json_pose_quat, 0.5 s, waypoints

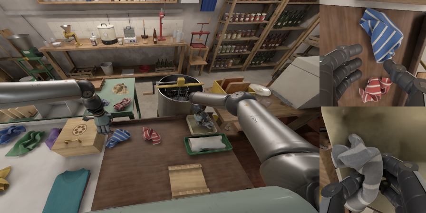R 608 -423 46, 0 -48 -88, -1 88 -48, 2, tips 0 -10 144, 23 1 145, 0 10 147, -23 0 145. L 531 271 196, -1 1 -100, 100 0 -1, 32, tips 0 26 145, 23 -24 147, 0 -24 147, -23 -24 146. Base. Camera 136 -9 779, 68 -8 -73, -11 -99 0
{"right": {"position": [0.608, -0.423, 0.046], "rotation": [0.000, 0.004, -0.970, 0.245], "gripper": 0.002, "thumb": [0.000, -0.010, 0.144], "index": [0.023, 0.001, 0.145], "middle": [0.000, 0.010, 0.147], "ring": [-0.023, 0.000, 0.145]}, "left": {"position": [0.531, 0.271, 0.196], "rotation": [0.006, -0.709, -0.706, 0.000], "gripper": 0.032, "thumb": [0.000, 0.026, 0.145], "index": [0.023, -0.024, 0.147], "middle": [0.000, -0.024, 0.147], "ring": [-0.023, -0.024, 0.146]}, "base": [0.000, 0.000, 0.000]}

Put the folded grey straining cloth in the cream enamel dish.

{"right": {"position": [0.608, -0.407, 0.039], "rotation": [0.002, 0.005, -0.975, 0.224], "gripper": 0.000, "thumb": [0.000, -0.001, 0.140], "index": [0.023, -0.001, 0.144], "middle": [0.000, 0.003, 0.144], "ring": [-0.023, -0.003, 0.144]}}
